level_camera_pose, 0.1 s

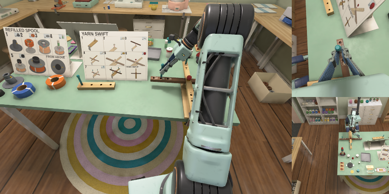R 100 469 641, -54 84 3, 5 0 100, 11. Base. Camera 598, 0 74 68, 100 0 0
R525617410446584503505500600011 B500500500

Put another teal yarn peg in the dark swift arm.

R525618410445584503505500600000
